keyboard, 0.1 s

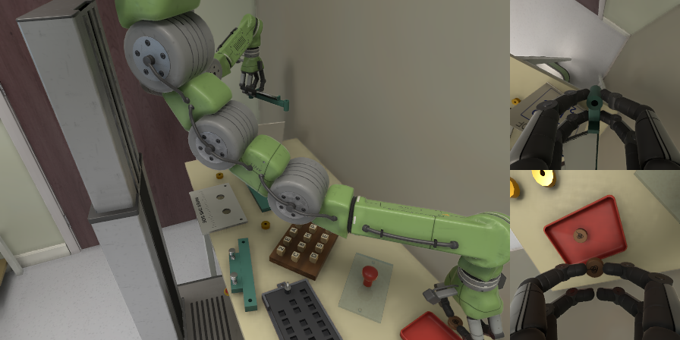R 393 642 372, 17 98 3, -15 -1 99, 19, tips 18 -17 130, 18 18 131, -18 9 127, -18 -9 127. L -27 505 1305, 0 100 0, 67 0 74, 11, tips 19 13 145, 18 -14 145, -18 -14 145, -18 13 146. Base. Camera 1514, -2 57 82, 100 4 0

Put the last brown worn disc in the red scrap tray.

R> d1 f4 s2 x15 L> x11
